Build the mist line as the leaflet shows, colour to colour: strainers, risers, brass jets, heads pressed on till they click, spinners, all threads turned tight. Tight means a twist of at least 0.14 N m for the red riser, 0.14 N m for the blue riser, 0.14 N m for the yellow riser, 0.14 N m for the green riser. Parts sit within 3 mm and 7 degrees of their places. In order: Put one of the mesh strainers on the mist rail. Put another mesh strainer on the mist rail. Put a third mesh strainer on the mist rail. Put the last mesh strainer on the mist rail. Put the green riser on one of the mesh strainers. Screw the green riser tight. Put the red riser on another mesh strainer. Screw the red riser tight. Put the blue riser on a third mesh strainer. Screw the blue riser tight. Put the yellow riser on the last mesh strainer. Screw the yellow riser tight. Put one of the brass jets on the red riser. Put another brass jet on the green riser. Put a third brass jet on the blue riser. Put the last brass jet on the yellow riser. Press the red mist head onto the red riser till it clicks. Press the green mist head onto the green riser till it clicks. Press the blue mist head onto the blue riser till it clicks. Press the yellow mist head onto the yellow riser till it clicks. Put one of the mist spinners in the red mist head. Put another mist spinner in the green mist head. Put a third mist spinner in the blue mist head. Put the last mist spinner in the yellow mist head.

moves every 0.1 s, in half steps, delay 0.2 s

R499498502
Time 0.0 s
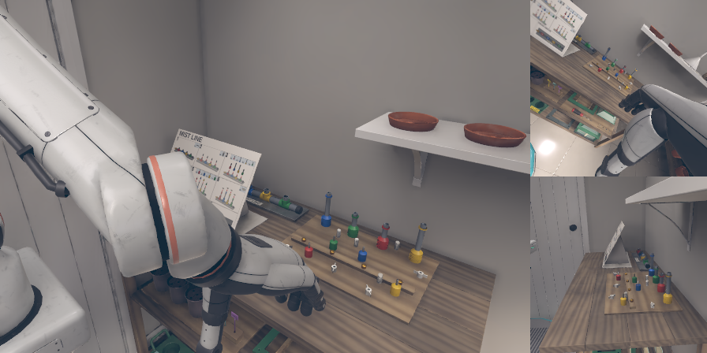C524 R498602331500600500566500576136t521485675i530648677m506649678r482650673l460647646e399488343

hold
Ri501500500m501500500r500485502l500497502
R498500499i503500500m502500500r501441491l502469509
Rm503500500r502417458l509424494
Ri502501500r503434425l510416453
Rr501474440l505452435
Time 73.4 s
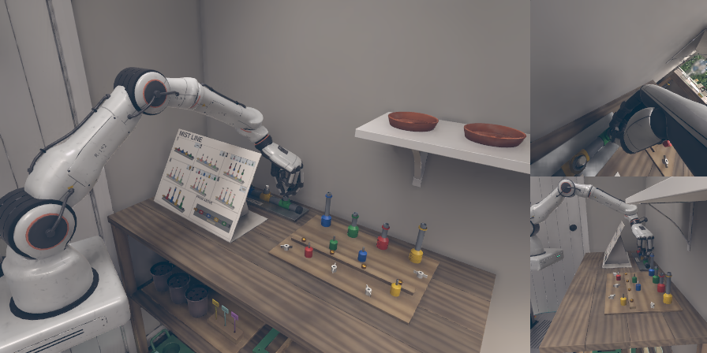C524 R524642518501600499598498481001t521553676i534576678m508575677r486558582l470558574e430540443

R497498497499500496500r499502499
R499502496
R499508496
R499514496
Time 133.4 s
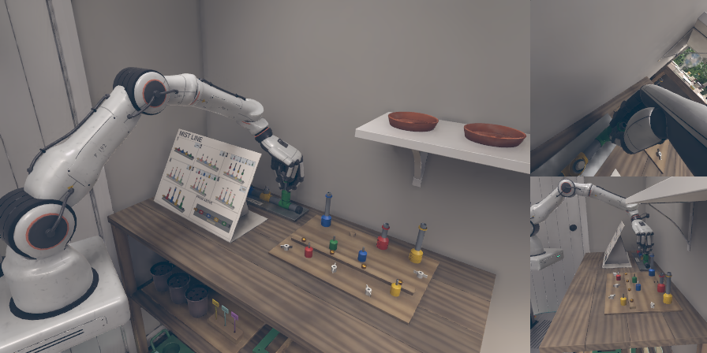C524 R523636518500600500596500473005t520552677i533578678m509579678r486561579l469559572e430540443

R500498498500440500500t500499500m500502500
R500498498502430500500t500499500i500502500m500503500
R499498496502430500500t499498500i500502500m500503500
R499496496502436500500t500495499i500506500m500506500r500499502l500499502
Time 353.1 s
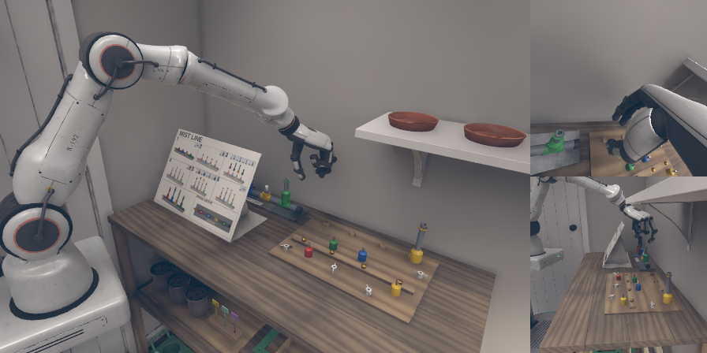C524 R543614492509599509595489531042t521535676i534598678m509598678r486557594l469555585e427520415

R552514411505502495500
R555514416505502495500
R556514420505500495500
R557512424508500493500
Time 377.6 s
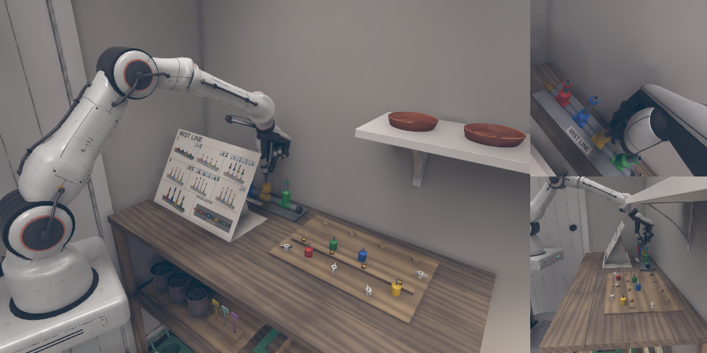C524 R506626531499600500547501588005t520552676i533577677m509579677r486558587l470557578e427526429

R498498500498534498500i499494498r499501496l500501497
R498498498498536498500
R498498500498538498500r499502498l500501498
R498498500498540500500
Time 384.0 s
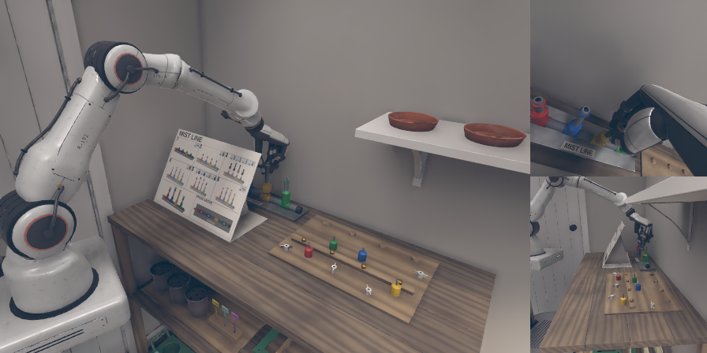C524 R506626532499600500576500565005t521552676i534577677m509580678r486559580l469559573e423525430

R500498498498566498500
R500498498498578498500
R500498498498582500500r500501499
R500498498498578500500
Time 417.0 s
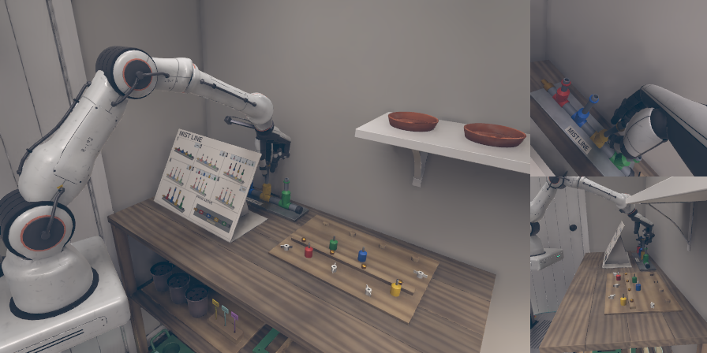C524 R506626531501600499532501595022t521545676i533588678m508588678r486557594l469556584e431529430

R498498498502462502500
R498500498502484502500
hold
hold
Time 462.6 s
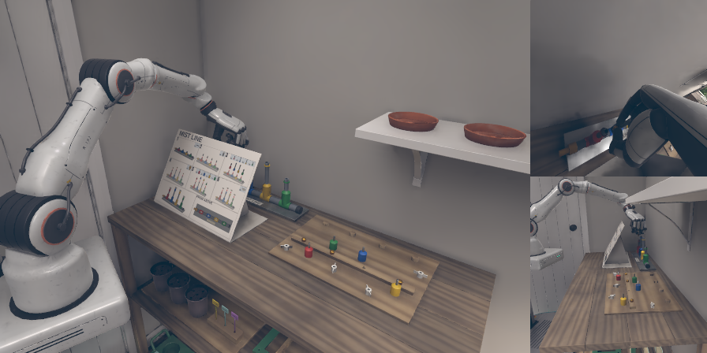C524 R471621556500600499600500508000t525552654i526580657m509563596r486559585l470557577e408536451

hold
hold
hold
R500510502508500500500
R499522506514500501500
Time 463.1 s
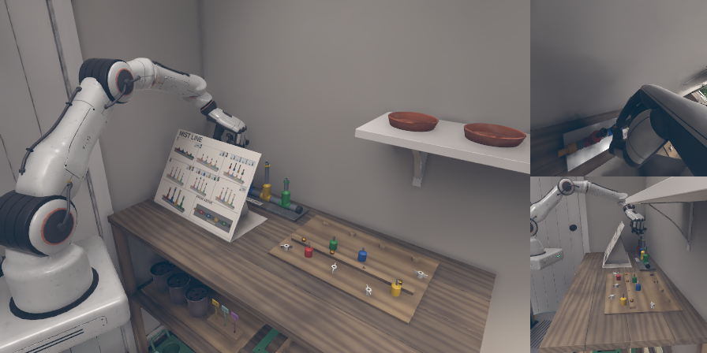C524 R472621556500600500600500508000t525552654i526580657m509563596r486559585l470557577e408535451

R499524506514500501500
R499518504510500500500
R498516500506500501500
R498514498
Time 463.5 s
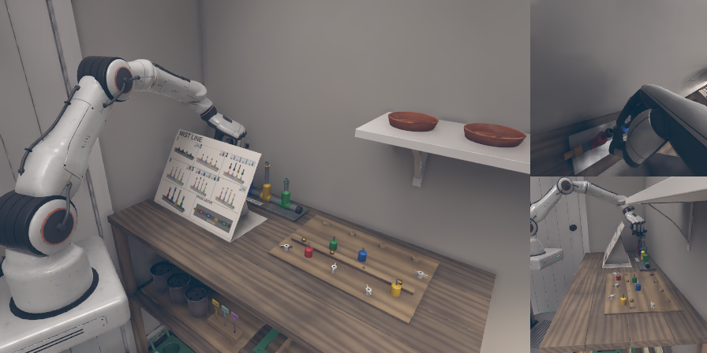C524 R471626558500600508600500508000t525552654i526580657m509563596r486559585l470557577e408534449

R500512498r499500499
R500510498
hold
hold
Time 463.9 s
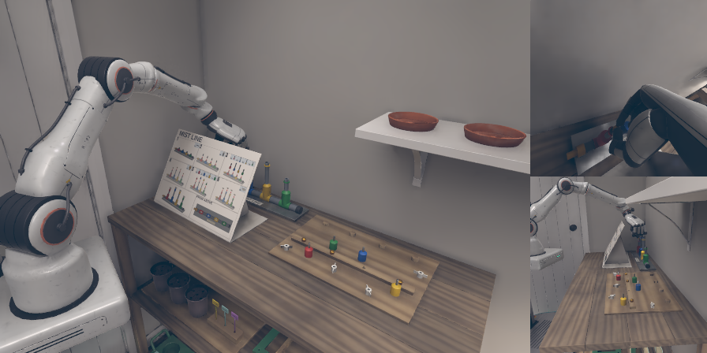C524 R471629558499600509600500508000t525552654i526580656m509563596r486559585l470557577e408534450

Rr500500501
Rl501500501
Ri500499500
Rt500501500r500500499l500500499
R501498496500498500500t500499500i500501500r500500499l500500499
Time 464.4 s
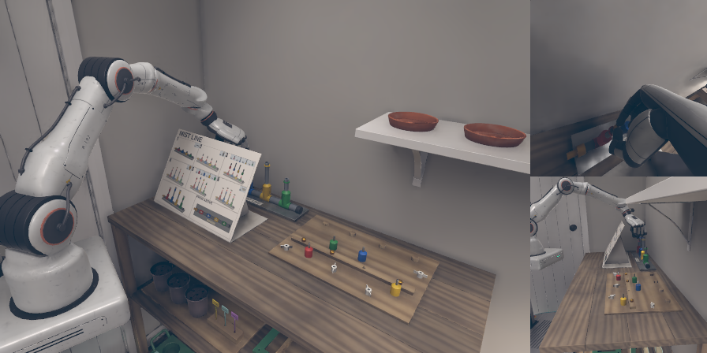C524 R471630558499600509600500508000t525552654i526580656m509563596r486559586l470557578e408534450

Rt500498500i500502500
R500498498500496500500t500497500i500503500
R498498498t500497500i500503500
R499494496i499503500m500500503r500499502l500500502
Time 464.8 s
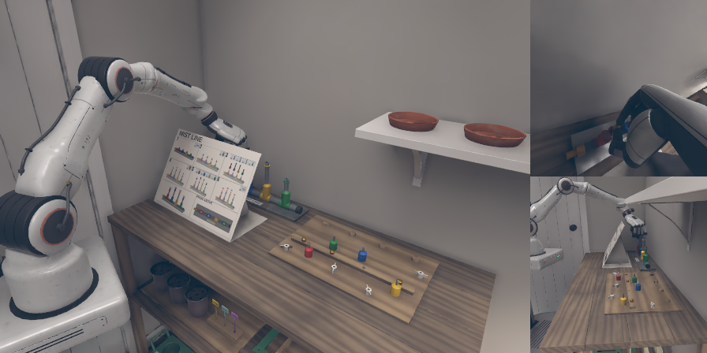C524 R471630558499600509600500510001t525550654i526582656m509563596r486559585l469557577e408534450

R498476498500498498500m500499506r500500503
R501458496m500500503r500500503l500500504
R508446491500498500500m500500503r500500503
R518446481500496502500m500500503r500500503
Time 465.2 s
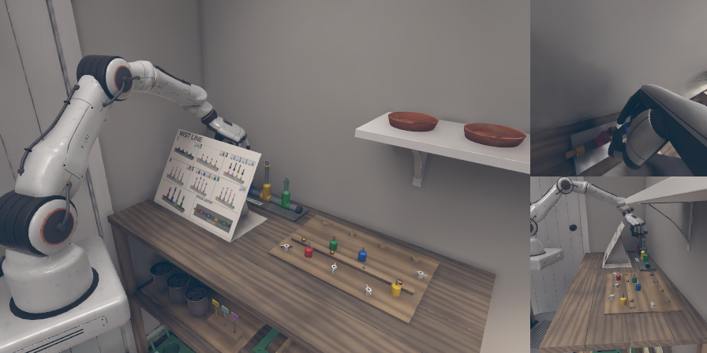C524 R471627558500600509599499511004t525548654i525585657m509562600r486559587l469557579e408533449

R542456464500492500500r500500503l501500502
R565470444500490500500m499500503r500500503
R577484435500488500500m499500503r500499502l501499502
R577492435500486500500r500499502
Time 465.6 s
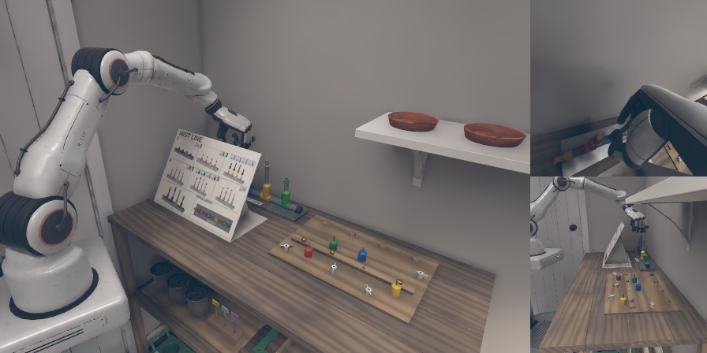C524 R480616551499600509599499517004t525548654i525585657m509562603r486558592l469557583e410527441

R578498433498486500500m500500501
R580500433498488500500l501499501
R580504433498488500500
R578506433500488498500
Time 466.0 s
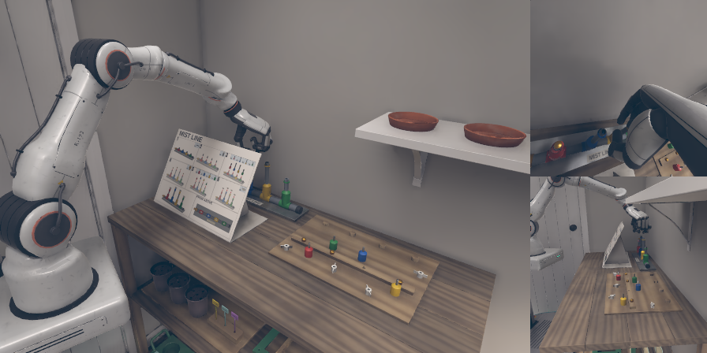C524 R498616537498600507596500527004t525548654i525586657m509561605r486557594l470556584e416523433

R576508432500486498500
R576508432498486498500
R576508430498486500500
R573510428498486500500
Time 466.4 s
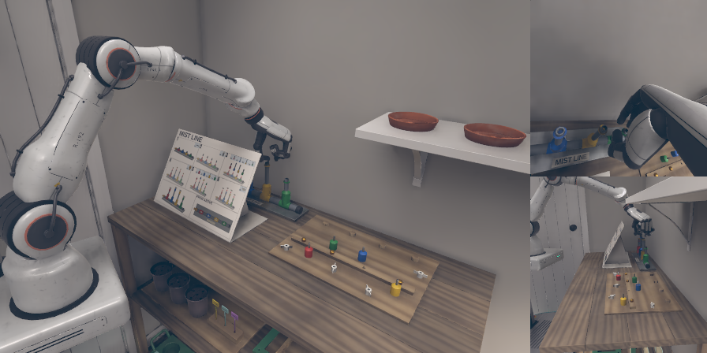C524 R513618524498600506593500536004t525548654i525586657m509561605r486557594l470555585e420522428

R570510423500484498500
R564512422500482498500
R560512419498480498500
R553514415498478498500
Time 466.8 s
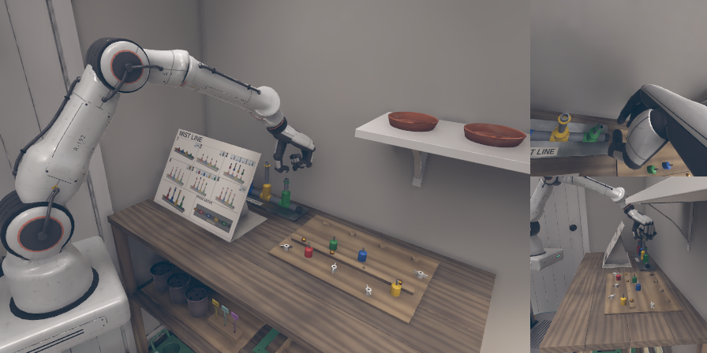C524 R530621506497600505587500549004t525548654i525586657m509561605r486557594l470555585e429523421

R542514411498476498500
R531516404498474498500
R513522401498472498500
R500528406498472498500
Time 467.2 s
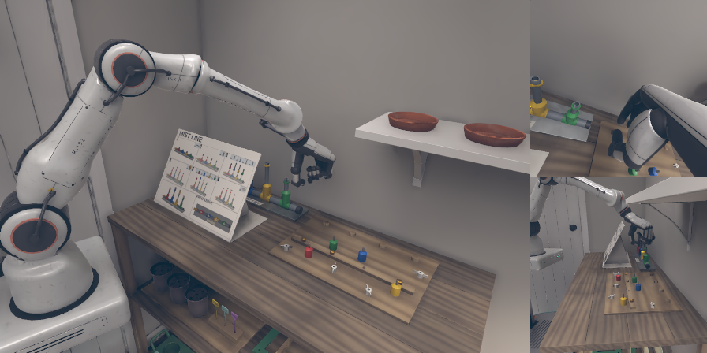C524 R539624489498600503578500562004t525548654i525586657m509561605r486557594l470555585e433523415

R492542412497472497500
R490556420497474497500
R493574439498480500500
R496582460500488500500
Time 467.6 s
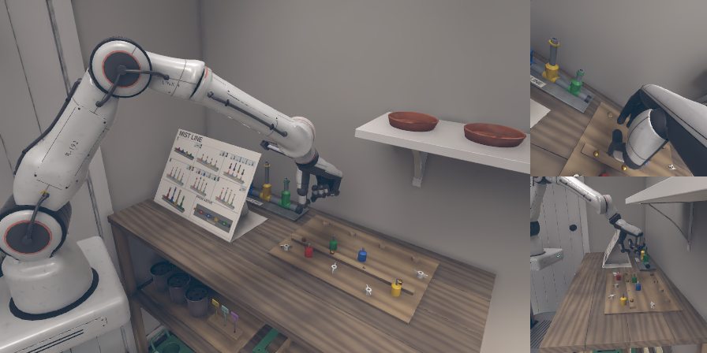C524 R539632469500600501564500577004t525548654i525586657m509561605r486557594l470555585e435522407

R496574479498494500500
R498552491
R496524499
R496508499500500500500
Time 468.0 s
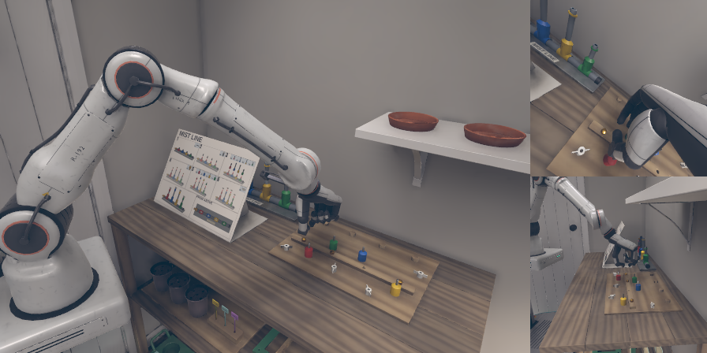C524 R539648461500600500557500582004t525548654i525586657m509561605r486557594l470555585e441526405

hold
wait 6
R498498502
hold
Ri501500500
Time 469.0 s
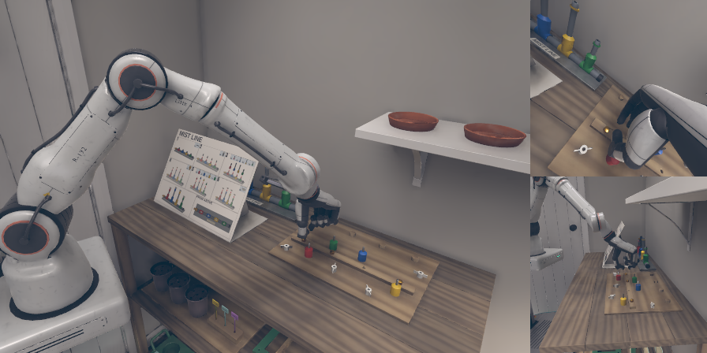C524 R539651461500600500557500582004t525548654i525586657m509561605r486557594l470555585e443527405

hold
hold
R491520504i499499500
R484540509
R484542507
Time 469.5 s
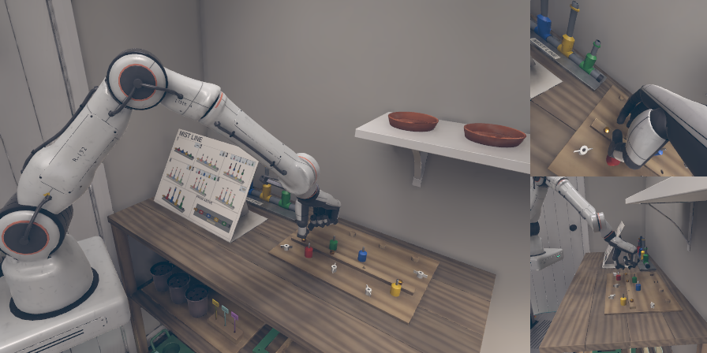C524 R538651462500600500557500582004t525548654i526586657m509561605r486557594l470555585e443527406

R491528502
R496514501
hold
hold
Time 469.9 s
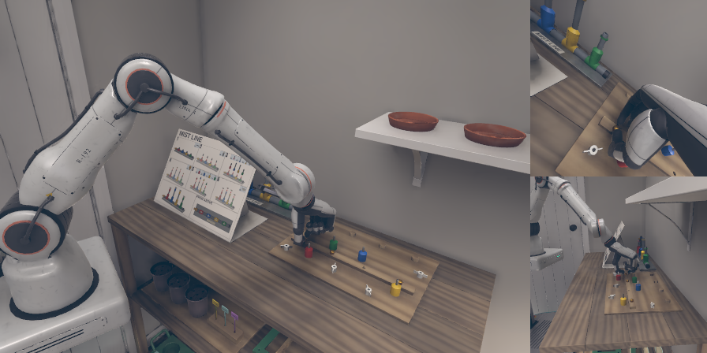C524 R536659463500600500557500582004t525548654i525585657m509561605r486557594l470555585e445529407

hold
Rt500505500i501495500
hold
Ri501494499
Rt500499500i500499499
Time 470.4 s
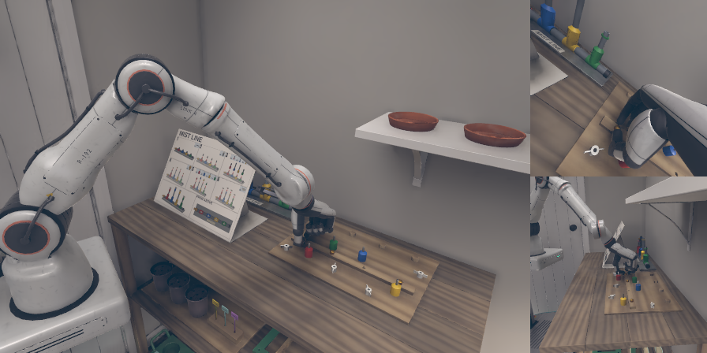C524 R536659463500600500557500582000t525551654i526583657m509561605r486557594l470555585e445529407

Rt500501499i500497498m500500498r500500498l500500498
Rt500503498m500500495r500500496l501500496
Ri500496498r500500496
Rt500504499m500500495r500500496l501501496
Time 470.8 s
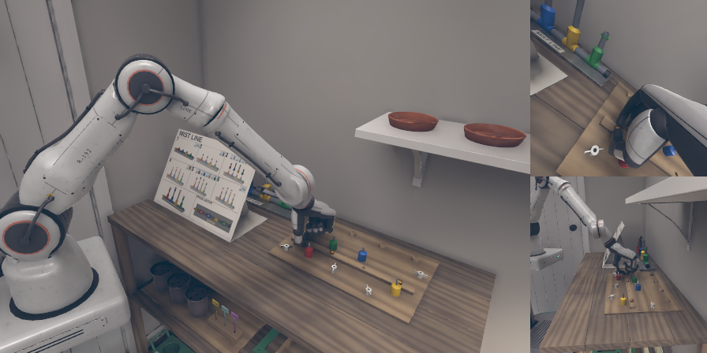C524 R536659463500600500557500582000t525551654i526581656m509561604r486557593l470555583e445529407

Rm500500496r500500496l501501496
Rm500500496r500501496
Rt501503499m500500496r500501496l500501497
R498496498i500498500m500500496r499501496l500501497
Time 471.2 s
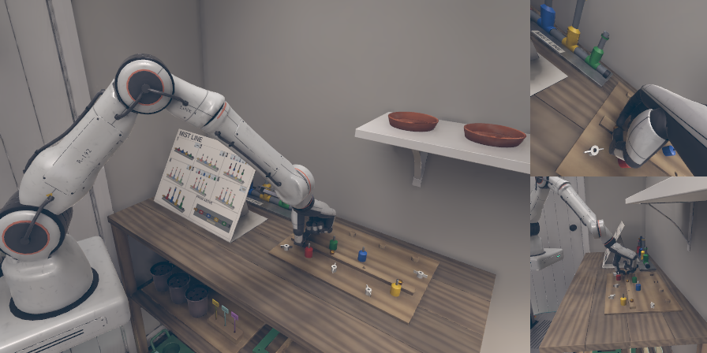C524 R536659463500600500557500582000t524552654i526580656m509562597r486557586l471556578e445529407

R498490498
R498484500t501504498i501497499m500501497r499502498l500501498
R498480500t500503499m500502499l500501499
R498468502t500502499i500498499m500501501r500501500l500500501
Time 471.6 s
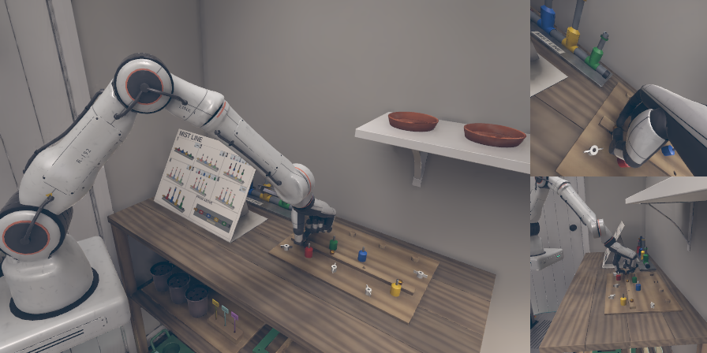C524 R536658463500600500557500582000t525552654i526580657m509562592r486558583l469558574e444529407

R497452505500502500500m500500503r500500502l501499502
R494434517500508500500m500499503r500500503l501499503
R491420533500514500500r500500502
R488418548500520500500
